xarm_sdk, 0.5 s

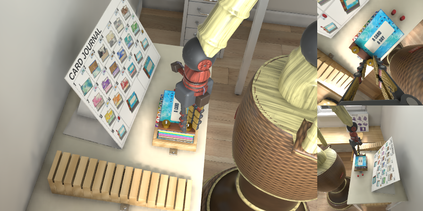R 301 223 900, 0 -1 -100, -47 -88 1, 21. Camera 99 953 1876, 24 -59 -77, -90 -43 5
arm.set_servo_cartesian([301.2, 222.7, 900.5, 179.6, -0.2, -28.2])
arm.set_gripper_position(138)

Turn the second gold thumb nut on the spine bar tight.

arm.set_servo_cartesian([302.1, 222.3, 899.9, 179.8, -0.3, -93.9])
arm.set_gripper_position(0)
